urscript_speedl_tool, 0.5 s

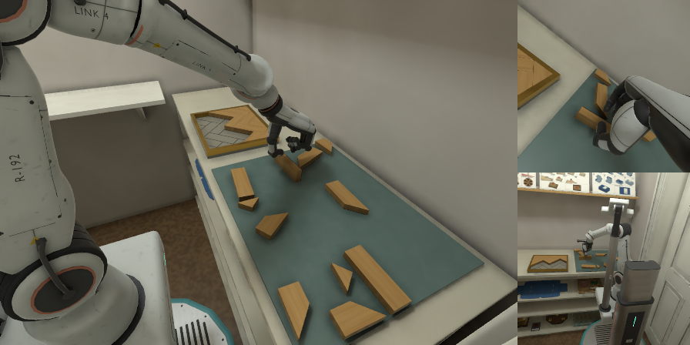R 91 420 639, -1 100 1, 90 0 45, 12, tips 24 42 155, 25 90 156, 9 62 106, -14 57 94, -31 56 84. Base. Camera 1326, 0 61 79, 100 0 0

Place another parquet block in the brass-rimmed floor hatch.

speedl(in_tool([-0.002, 0.000, 0.011, -0.01, 0.00, 0.00]), a=5)
rq_move(232)
set_thumb([0.000, 0.000, 0.000])
set_index([0.000, 0.000, 0.000])
set_middle([0.000, 0.000, 0.000])
set_ring([0.000, 0.000, 0.000])
set_little([0.000, 0.000, 0.000])
set_base([0.000, 0.000, 0.000])
